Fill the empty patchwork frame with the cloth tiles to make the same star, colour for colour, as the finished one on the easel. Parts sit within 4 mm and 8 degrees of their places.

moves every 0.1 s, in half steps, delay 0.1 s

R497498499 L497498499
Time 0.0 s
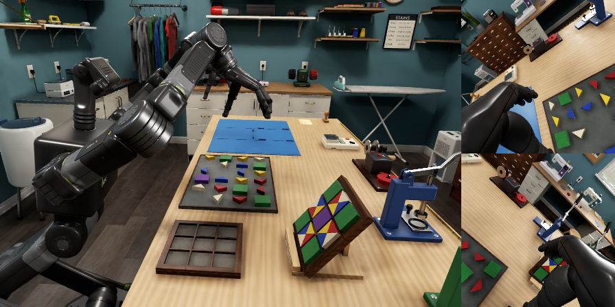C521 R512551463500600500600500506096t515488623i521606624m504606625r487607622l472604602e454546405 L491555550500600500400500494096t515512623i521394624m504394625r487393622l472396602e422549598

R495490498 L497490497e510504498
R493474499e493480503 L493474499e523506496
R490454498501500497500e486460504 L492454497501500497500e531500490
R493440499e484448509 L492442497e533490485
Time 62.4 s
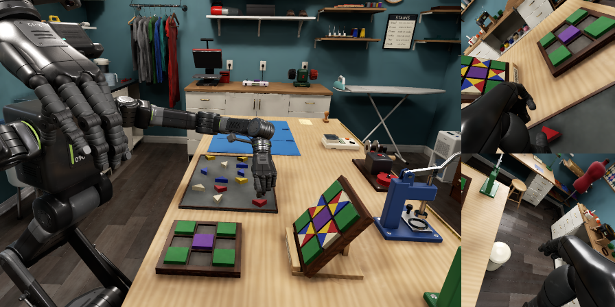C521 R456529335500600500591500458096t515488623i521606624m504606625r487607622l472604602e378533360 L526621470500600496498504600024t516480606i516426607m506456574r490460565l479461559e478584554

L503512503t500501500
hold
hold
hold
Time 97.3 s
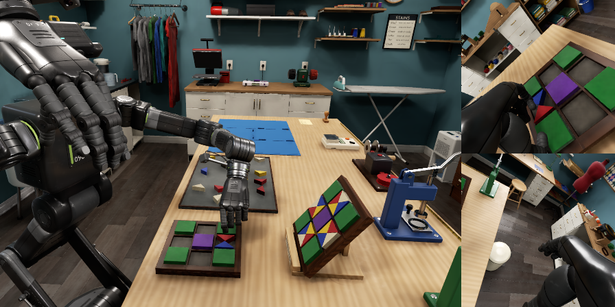C521 R456529335500600500591500458096t515488623i521606624m504606625r487607622l472604602e378532360 L501623430500600496516504599024t517480606i517426608m506456574r490460566l479461559e481585525

L516498646501492502500
L517498644500494500500
L517498644500494500500e469496624
L518498646500492500500e463486618
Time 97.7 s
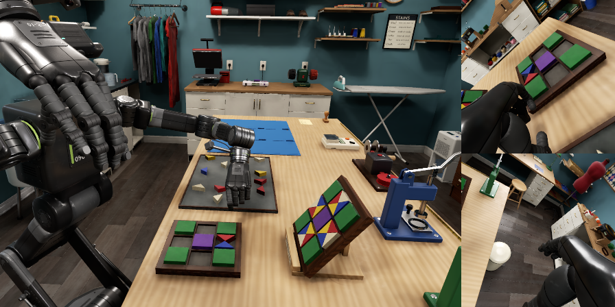C521 R456529335500600500591500458096t515488623i521606624m504606625r487607622l472604602e378533359 L504623458501600496511504599023t517480606i517426608m506456574r490460566l479461559e479586550

L517498648501492502500
L516498646501492502500
L515500645501494502500
L516498642500494500500
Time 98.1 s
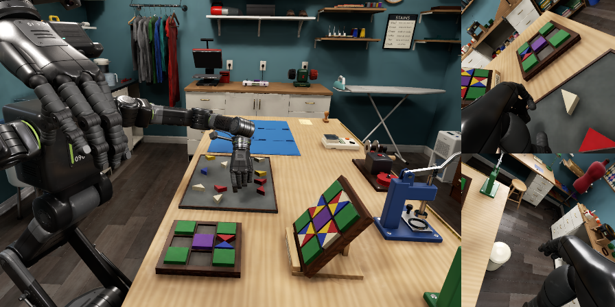C521 R456529335500600500591500458096t515488623i521606624m504606625r487607622l472604602e378533359 L508623485500600496505504600023t517480606i517426608m506456574r490460566l479461559e470584573

L517498644500494500500
L517498644500492500500
L517498644501492502500
L517498644501492502500
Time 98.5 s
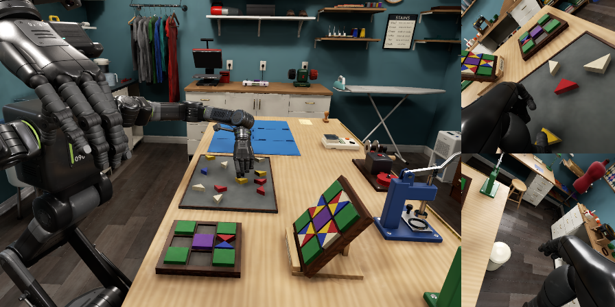C521 R456529335500600500591500458096t515488623i521606624m504606625r487607622l472604602e378533360 L511623513501600495501505600023t517480606i517426608m506456574r490460566l479461559e458580589

L517498644500492500500
L514498643502492499500
L515498645502494499500
L515498640501494502500
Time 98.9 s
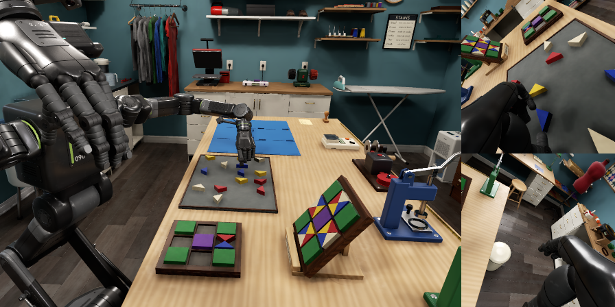C521 R456529335500600500591500458096t515488623i521606624m504606625r487607622l472604602e378533360 L514623540501600495495505600023t517480606i517426608m506456574r490460566l479461559e448574599

L516498636500494500500
L513504615500494500500
L508512584502496499500
L504514548
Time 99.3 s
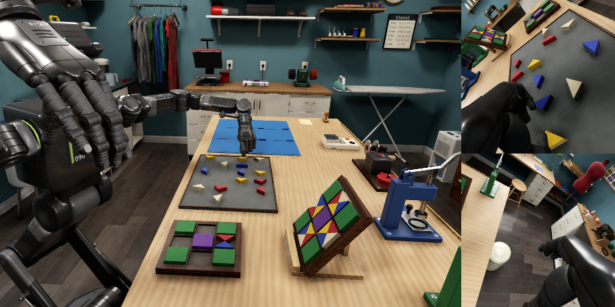C521 R456529336500600500591500458096t515488623i521606624m504606625r487607622l472604602e378533360 L517623564501600495492505600023t517480606i517426608m506456574r490460566l479461559e443570602

L500508520
hold
hold
L499498498500498500500
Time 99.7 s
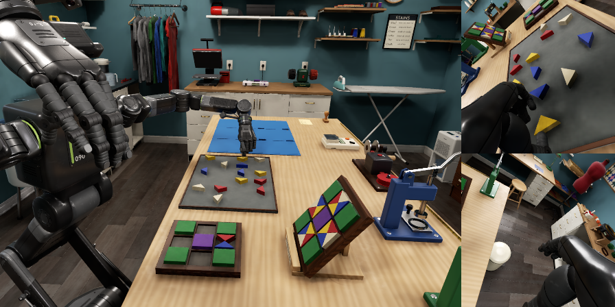C521 R456529336500600500591500458096t515488623i521606624m504606625r487607622l472604602e378533360 L517625569501600495491505600023t517480606i517426608m506456574r490460566l479461559e443570602

hold
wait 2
L497496499
L497500497
L498508495
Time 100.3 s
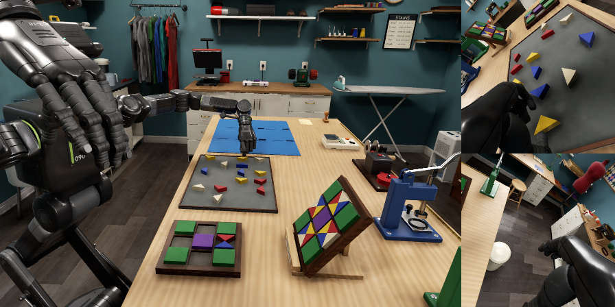C521 R456529336500600500591500458096t515488623i521606624m504606625r487607622l472604602e378533360 L517625569501600495490505599023t517480606i517426608m506456574r490460566l479461559e443570602

L499516494
L499518494
L498516496i500501500
L499510498t500499499i500503499m500500498r500500498l500500499
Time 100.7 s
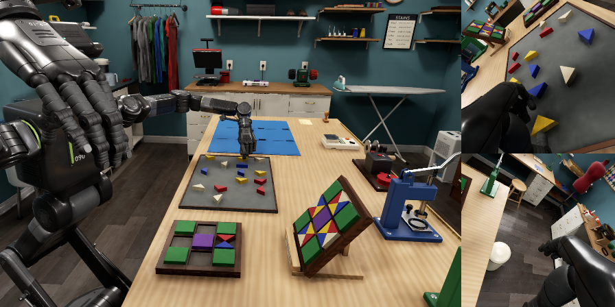C521 R456529336500600500591500458096t515488623i521606624m504606625r487607622l472604602e378533360 L517628568501600495490505599023t517480606i517426608m506456574r490460566l479461559e443571602

L499506498t500496500i500505500m500500501r499500500l500501500
Lt501495500i501505500m500500501r500500501
Li500504500l500500501
Lt500497500i500505500
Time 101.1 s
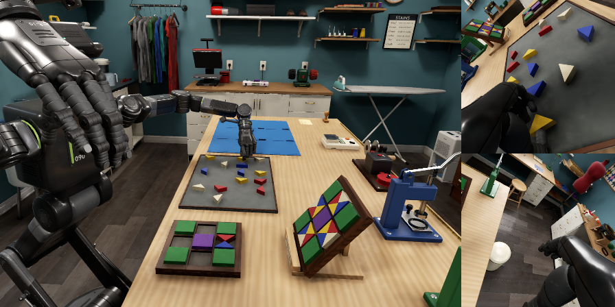C521 R456529336500600500591500458096t515488623i521606624m504606625r487607622l472604602e378533360 L518630568501600495490505599017t517476606i517432607m506456574r490460566l479461559e443571602

Lt500498500i501505500
Lt500498500i500505500
Lt500497500i500505500
Lt500501500i500501500
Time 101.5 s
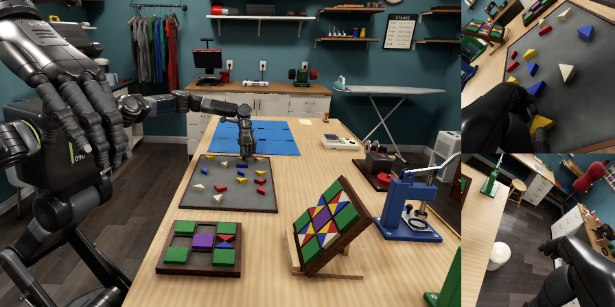C521 R456529336500600500591500458096t515488623i521606624m504606625r487607622l472604602e378533360 L518630568501600495490505599012t517473606i518437608m506456574r490460566l479461560e443571602

Lt500499499i500502499m500500499r500500498l500500498
Lm500500497r500500497
L498496501t500497499i500503499l501500497
L497492499m500500497r500500497
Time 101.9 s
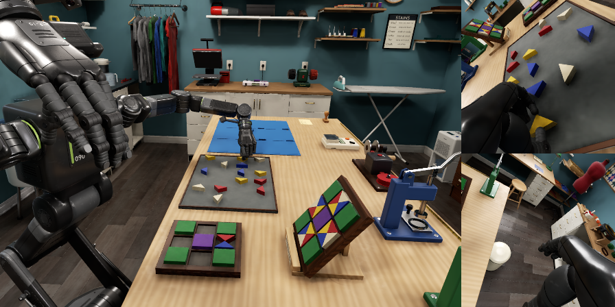C521 R456529336500600500591500458096t515488623i521606624m504606625r487607622l472604602e378533360 L518630568501600495490505599012t517473606i518437608m506456572r491460564l479461558e443571602

L497480497m500500497l500499498
L497462493r499499498
L495446469500492500500
L488442431500480500500
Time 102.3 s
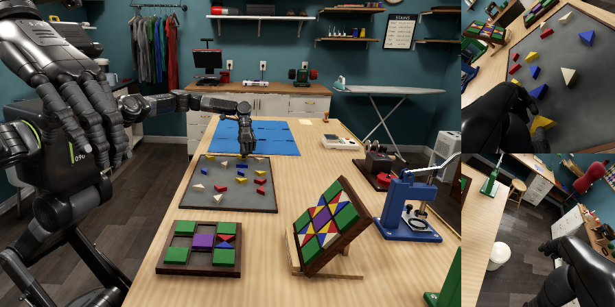C521 R456529336500600500591500458096t515488623i521606624m504606625r487607622l472604602e378533360 L517626567501600495490505599011t517473607i518436609m506456569r490459561l479460556e443570602

L482452392500470500500
L477470368500466500500
L476484359500462500500
L476494355500460500500
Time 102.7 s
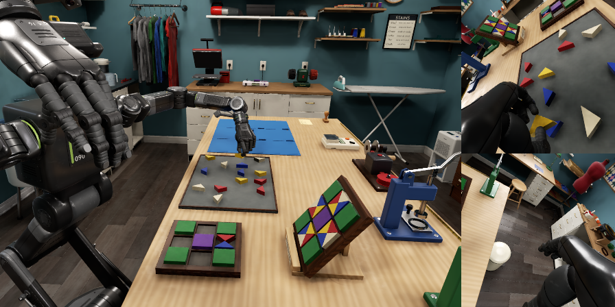C521 R456529336500600500591500458096t515488623i521606624m504606625r487607622l472604602e378533360 L514618547501600496472504596011t517473607i518436609m506456569r490459561l478460556e440567604

L476498355500460500500
L476498355497462499500e543530474
L477498357497460499500e555536462
L477496357497460499500e571540444
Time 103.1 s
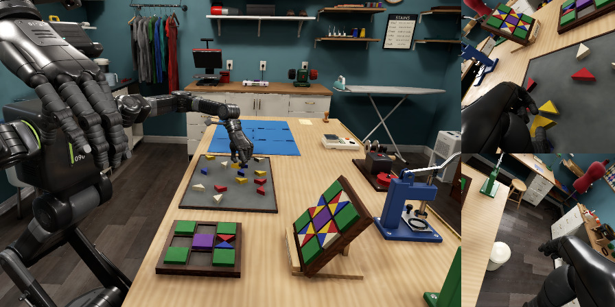C521 R456529335500600500591500458096t515488623i521606624m504606625r487607622l472604602e378533360 L510618520502600497449504586011t517473607i518436609m506456569r490459561l478460556e445571601

L477498357500460500500
L478498359500460500500
L479498358500460500500
L477498357499458498500
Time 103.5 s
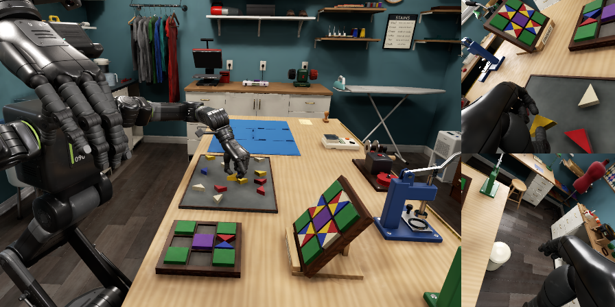C521 R456529335500600500591500458096t515488623i521606624m504606625r487607622l472604602e378533360 L506618493503600498429504570011t517473607i518436609m506456569r490459561l478460556e460580588

L477498357499460498500
L476498355499460498500e568532335
L477498357500460500500e553520327
L475496358500460500500e537512321
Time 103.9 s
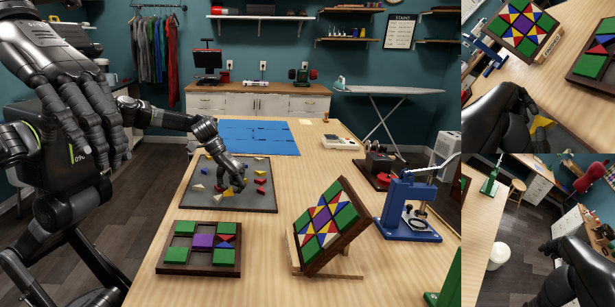C521 R456529335500600500591500458096t515488623i521606624m504606625r487607622l472604602e378533360 L502618465504600498413504549011t517473607i518436609m506456569r490459561l478460556e475589560

L475498358500460500500e518508318
L475498358499462498500e501500317
L476498359499462498500e483492323
L476500364499464498500
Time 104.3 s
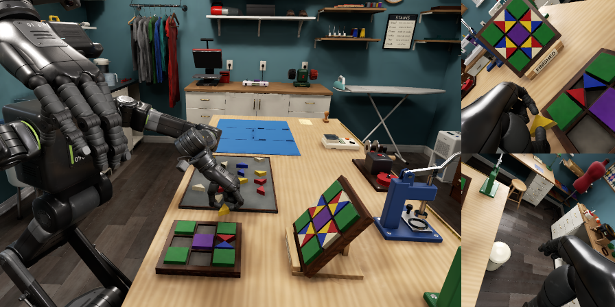C521 R456529335500600500591500458096t515488623i521606624m504606625r487607622l472604602e378533360 L498618438504600499403504525011t517472607i518436609m506456569r490459561l478460556e480590526

L479508386499468498500
L484520422499478498500
L493524459499488498500
hold
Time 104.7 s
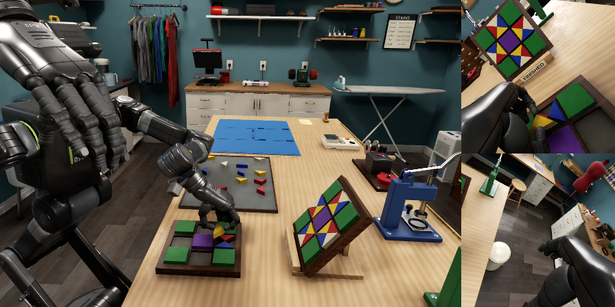C521 R456530334500600500591500458096t515488623i521606624m504606625r487607622l472604602e378533360 L495621418505600501400505506011t517472607i518436609m506456569r490459561l478460556e474589499

hold
L499498503498500501500
hold
hold
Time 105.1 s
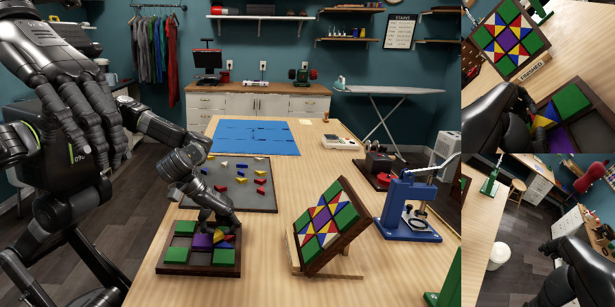C521 R456529335500600500591500458096t515488623i521606624m504606625r487607622l472604602e378532360 L495622417505600500400505505011t517472607i518436609m506456569r490459561l478460556e472589497

L499504503500498500500
L497510503500494500500
L497516503
L499516503
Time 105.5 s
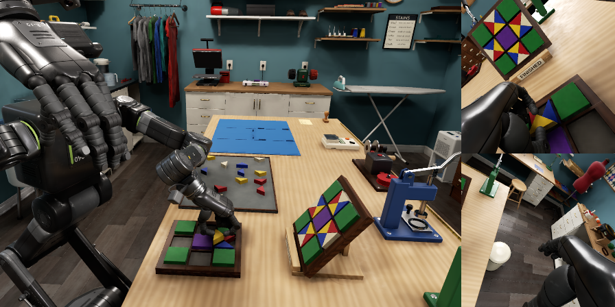C521 R456529335500600500591500458096t515488623i521606624m504606625r487607622l472604602e378533360 L495623417505600500400505503011t517472607i518436609m506456569r490459561l478460556e472590496

L505510502
L508504503
L508502503
L503502503
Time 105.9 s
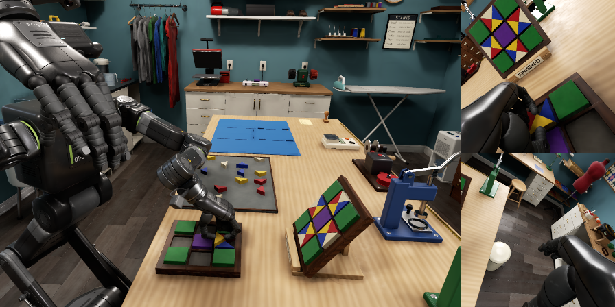C521 R456529335500600500591500458096t515488623i521606624m504606625r487607622l472604602e378533360 L496626417505600500400505502011t517472607i518436609m506456569r490459561l478460556e471591496

L499504503
L497504503
L496504502
L495500502t500499499i501503498l500500499
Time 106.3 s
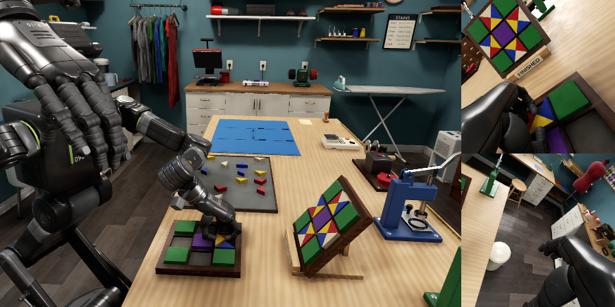C521 R456529335500600500591500458096t515488623i521606624m504606625r487607622l472604602e378533360 L496627417505600500400505502011t517472607i518436609m506456569r490459561l478460556e471592497

Lt500499500i500501500l500500499
Lt500501500i500499500l500500501
Lt500502500i500499500l500500501
Lt500503500i500498500
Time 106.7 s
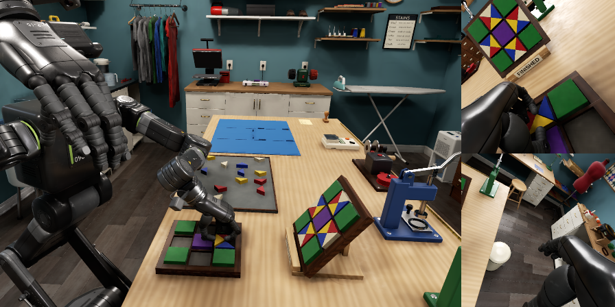C521 R456529335500600500591500458096t515488623i521606624m504606625r487607622l472604602e378533360 L496627417505600500400505502011t517473607i518436609m506456569r490459561l478460556e471592497

Lt500501500i500496500m500500503r500500502l501500501
Lm500500504l501500502
Li500498499m500500504r500500502
Lr500500502l500500502
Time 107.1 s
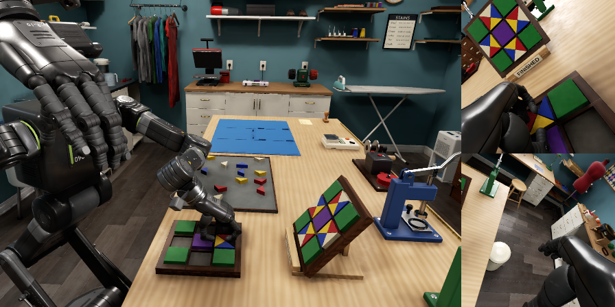C521 R456529335500600500591500458096t515488623i521606624m504606625r487607622l472604602e378533360 L496627417505600500400505502015t517474607i518432608m506457572r490459563l478460557e471592497

Lr500500502
Lm500500501r500500502l500501501
hold
Li500501500r500501501
Ll501500501
L501490508498498501500t500506500i499494500
L505476520498494501500
L511470548500488500500t499504500e520484528
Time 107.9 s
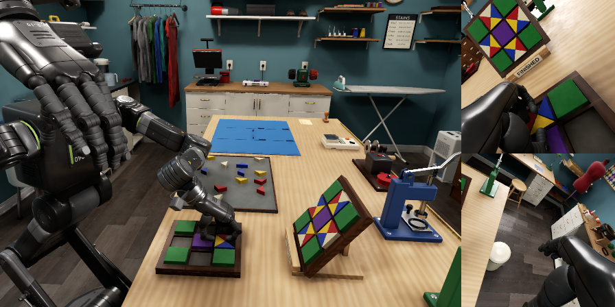C521 R456529335500600500591500458096t515488623i521606624m504606625r487607622l472604602e378533360 L496627417505600500400505502017t517476607i517431608m506457574r490460566l479461560e471592497

L521476585500478500500e533472558
L531490618500468500500e543464584
L537496635500462500500e537472595
L538498641500462500500e533466601
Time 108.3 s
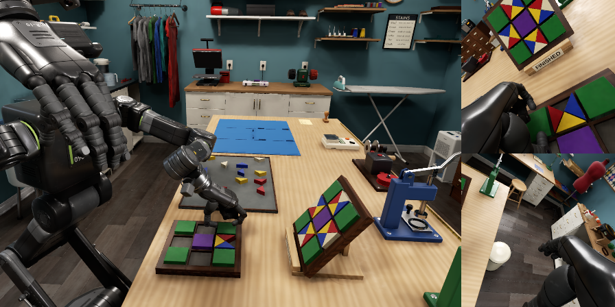C521 R456529335500600500591500458096t515488623i521606624m504606625r487607622l472604602e378532360 L499623430505600500401505489023t516480607i517426608m506457574r490460566l479461560e477588507

L537496639500462500500e528448601
L538496641500462500500e525426603
L536498642501462502500e515420601
L536498642501462502500e505416599
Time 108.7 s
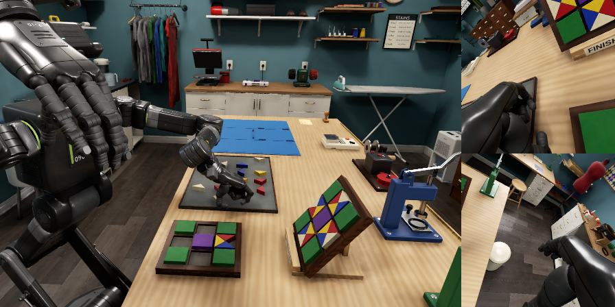C521 R456530335500600500591500458096t515488623i521606624m504606625r487607622l472604602e378533360 L506623457505600501406505465023t516480607i517426608m506457574r490460566l479461560e482579527

L536498642501460502500e496428596
L538498641501460502500e489456591
L538498641501460502500e482484592
L538498641503462501500e478498591
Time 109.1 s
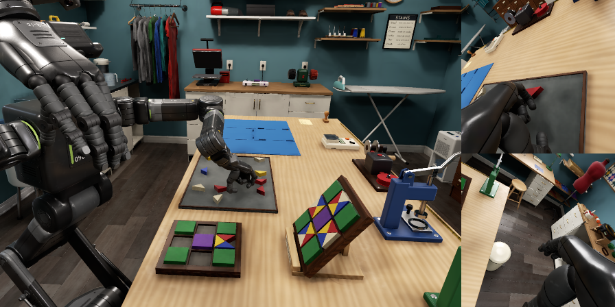C521 R456529335500600500591500458096t515488623i521606624m504606625r487607622l472604602e378533359 L513623483504600502418504442023t516480607i517426608m506457574r490460566l479461560e482566546

L538498641502462499500e473502587
L538498641502462499500e470502584
L535498640500462500500e466502579
L535498640500462500500e466502570
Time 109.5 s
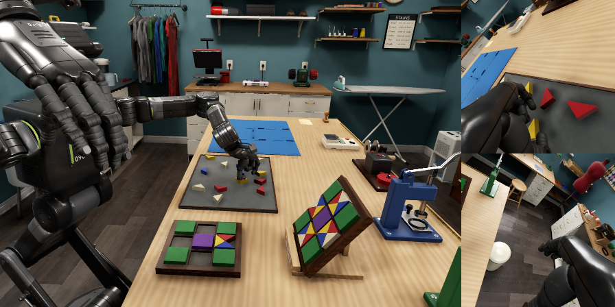C521 R456529335500600500591500458096t515488623i521606624m504606625r487607622l472604602e378533360 L520623510503600503435505424023t516480607i517426608m506457574r490460566l479461560e477565563

L537496639500462500500e465500564
L537498639502462499500e467502557
L536498637502462499500e471502546
L535498636502462499500e474502538
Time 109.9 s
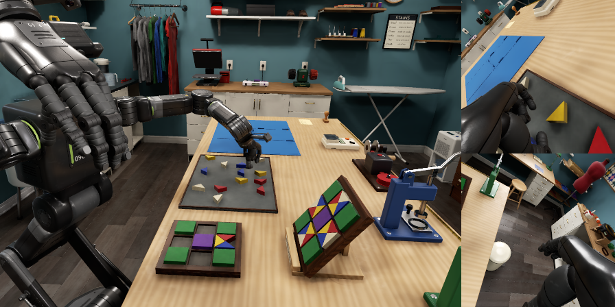C521 R456529335500600500591500458096t515488623i521606624m504606625r487607622l472604602e378533359 L527623536502600504456504410023t516480607i517426608m506457574r490460566l479461560e470566576

L534498634500462500500e478500530
L529502612500468500500
L520510583500478500500
L511514548502488499500
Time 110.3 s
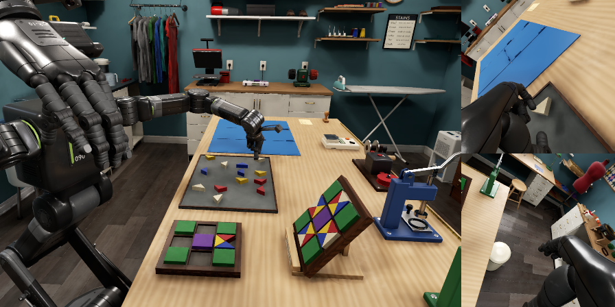C521 R456529335500600500591500458096t515488623i521606624m504606625r487607622l472604602e378532360 L534623561500600504479504402023t516480607i517426608m506457574r490460566l479461560e466566582

hold
hold
hold
hold
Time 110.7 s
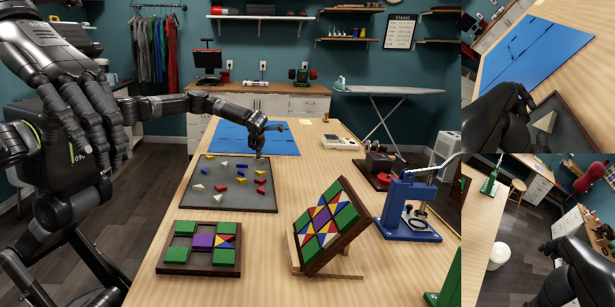C521 R456529335500600500591500458096t515488623i521606624m504606625r487607622l472604602e378533360 L536625567500600504485504401023t516480607i517426608m506457574r490460566l479461560e465567582

L498498501
hold
L498502501
L497510499
L497518499
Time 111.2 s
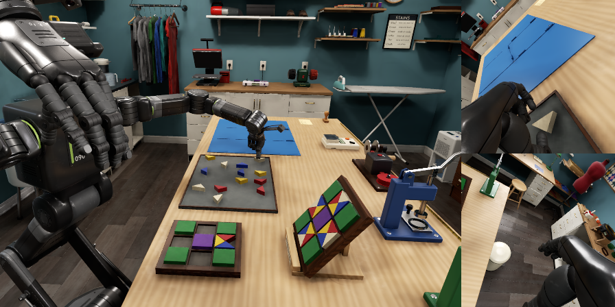C521 R456529335500600500591500458096t515488623i521606624m504606625r487607622l472604602e378533359 L536625567500600505484505401023t516480607i517426608m506457574r490460566l479461560e465567582

L497520499
L500516500t500498499i500501499
L500510500499500498500t500497499i500503499m500500498r500499498l500500498
L498506501t501495500i500505501m500500501r500499500l500500499
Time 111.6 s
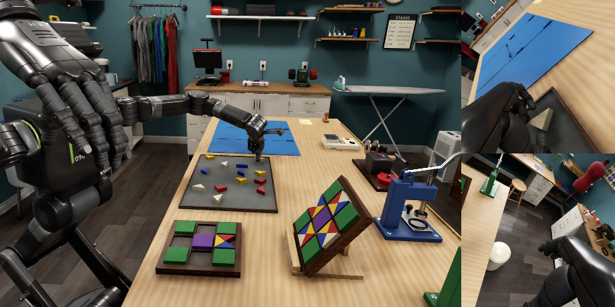C521 R456529335500600500591500458096t515488623i521606624m504606625r487607622l472604602e378533359 L536629567500600505484505401023t516479607i517426607m506457574r490460566l479461560e466568582

Li500504501m500500501
Li501504500r500500501l500500501
Li501505500
Lt500498500i500505500
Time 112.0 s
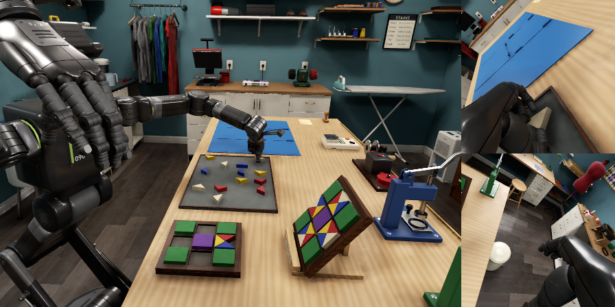C521 R456529335500600500591500458096t515488623i521606624m504606625r487607622l472604602e378533360 L536630567501600504485504401015t517475607i517431608m506457574r490459566l478461559e466568582

Lt500497500i500505500
Lt500497500i500505500
Lt500500499i500501499
Lt500499498i500502498m500500497r500500498l501500498
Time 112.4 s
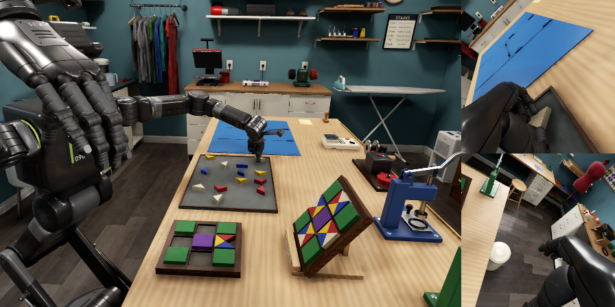C521 R456529335500600500591500458096t515488623i521606624m504606625r487607622l472604602e378533360 L536630567501600504485504401011t517473607i517436609m506457574r490459566l478461560e466568582

Lt501498498i501503498r500500497
L497496499t501497499m500500497r500500497l501500497
L497492499t500498500m500500497r500500497
L497480497m500500497l500499498
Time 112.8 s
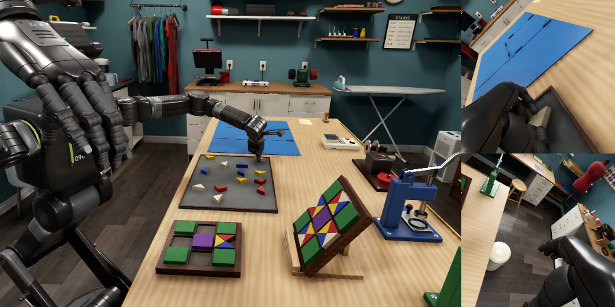C521 R456529335500600500591500458096t515488623i521606624m504606625r487607622l472604602e378533360 L536630567501600504484504401011t518472606i518436608m506456571r490460563l479461557e466568582

L498462495i500504499r500499498
L491446471500508500500
L484440430500520500500
L475450391500530500500e515480480
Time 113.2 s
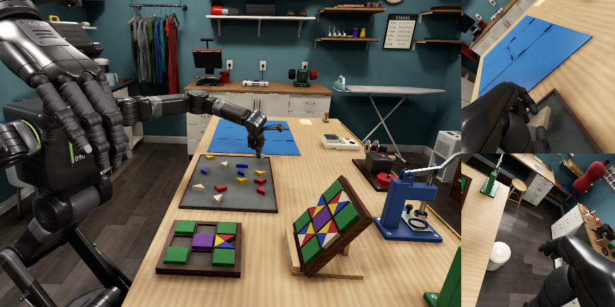C521 R456529336500600500591500458096t515488623i521606624m504606625r487607622l472604602e378533360 L535623564501600504482504402010t518472607i518437608m506456569r490459561l479460555e465567583

L469470369500536500500e525484467
L468486361500538500500e529492458
L467496359500540500500e532496450
L466498357500540500500e536498440
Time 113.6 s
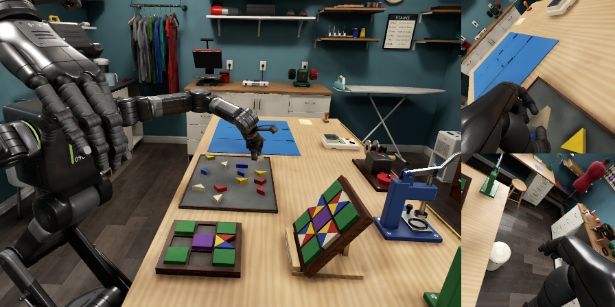C521 R456530335500600500591500458096t515488623i521606624m504606625r487607622l472604602e378533360 L530618540502600504459505409010t518472607i518437608m506457569r490459561l479460555e469564578

L466498357500540500500e536494433
L466498357500540500500
L467496359498540501500
L467500359499540503500
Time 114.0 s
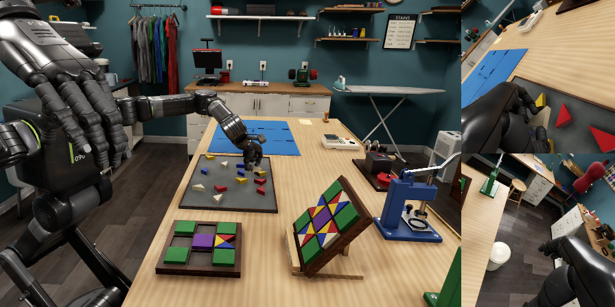C521 R456529335500600500591500458096t515488623i521606624m504606625r487607622l472604602e378532360 L524618512504600504437505423010t518472607i518437608m506457569r490459561l479460555e476563565

L468498361500540500500e528496408
L468498361500540500500e524492403
L467498359500540500500e518490404
L468498361498540501500
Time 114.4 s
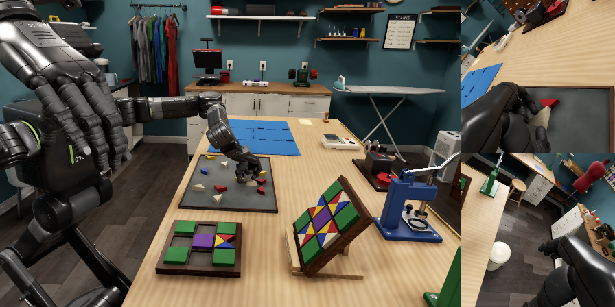C521 R456530335500600500591500458096t515488623i521606624m504606625r487607622l472604602e378533360 L518618485504600504419505442010t518472607i518437608m506457569r490459561l479460555e481563549

L467498359498540501500
L468498361497540499500
L469498360497540499500e496498399
L469498360497540499500e489496399
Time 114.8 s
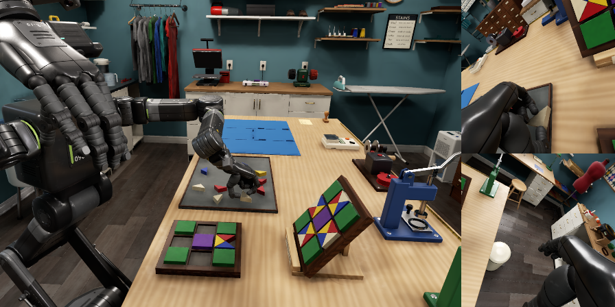C521 R456529335500600500591500458096t515488623i521606624m504606625r487607622l472604602e377533359 L512618458504600502406505465010t518472607i518437608m506457569r490459561l479460555e483563530

L468498361500540500500e482498394
L468498363500540500500e477504401
L468500367500538500500e471506403
L475506391497532499500e473510420
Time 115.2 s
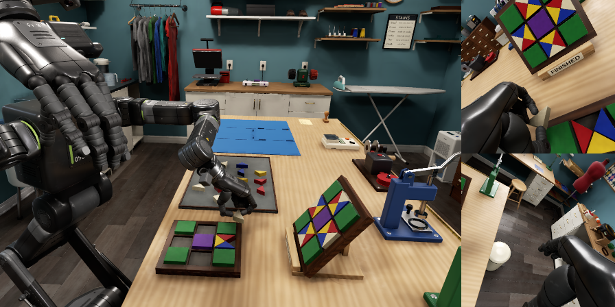C521 R456530335500600500591500458096t515488623i521606624m504606625r487607622l472604602e378533359 L506618431504600502401504491010t518472607i518437608m506457569r490459561l479460555e480563510

L482520422497522499500e478516446
L491524460497514499500
L496516486
L500502500
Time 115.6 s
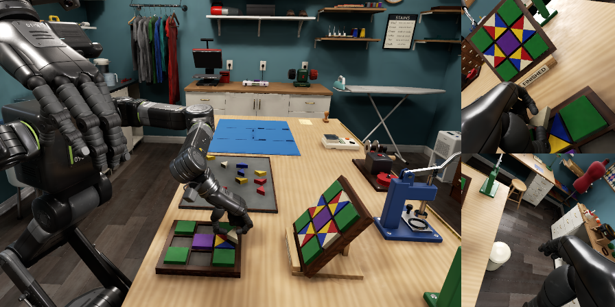C521 R456530335500600500591500458096t515488623i521606624m504606625r487607622l472604602e378533360 L503622417504600500400504505010t518472607i518437608m506457569r490459561l479460555e476565498

hold
hold
L500496504495506504500
L500494504493512510500
